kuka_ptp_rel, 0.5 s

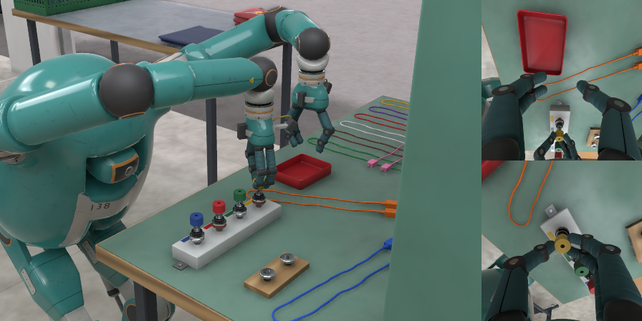R joints 147 19 -90 77 117 -82 114, 431 160 96, 1 0 -100, 88 -48 0, 16, tips 0 -17 145, 12 17 146, -12 15 145. L joints 147 104 -101 118 -70 93 44, 427 345 120, 0 0 -100, 100 1 0, 46, tips 0 32 146, 12 -31 147, -12 -31 147. Torso joints 325. Base. Camera 1192 -771 704, -60 68 -42, 75 66 0

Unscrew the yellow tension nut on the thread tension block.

R: PTP_REL {A1 -4.31, A2 0.27, A3 6.11, A4 0.52, A5 -5.41, A6 -4.36, A7 -54.72}
R: GRIP(0.8)
R: SET_thumb({thumb_x 0.0, thumb_y 1.9, thumb_z 0.4})
R: SET_index({index_x 0.0, index_y -1.5, index_z -0.5})
L: PTP_REL {A1 -0.01, A2 0.05, A3 -0.01, A4 0.08, A5 -0.02, A6 -0.02, A7 0.02}
L: GRIP(45.7)
